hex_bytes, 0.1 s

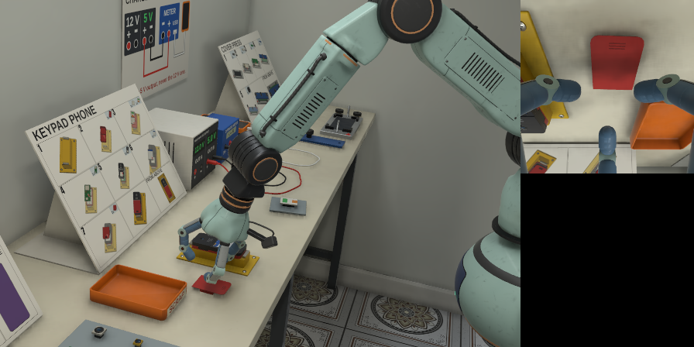R -48 617 1023, -29 95 9, -71 -15 -69, 53, tips 0 -35 136, 30 18 135, -29 17 135. Base. Camera 654, 3 38 93, 100 -9 0

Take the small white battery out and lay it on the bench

7747467C782883981AB2480082A7EE7C27DF7DC8477E57E0800800800
